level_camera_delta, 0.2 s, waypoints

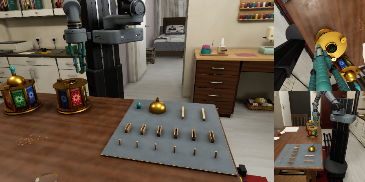R -297 234 915, 1 100 0, 9 0 -100, 24. Base. Camera 430, -1 37 93, 100 4 0

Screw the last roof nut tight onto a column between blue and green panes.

R501515501499495501492 B500500500
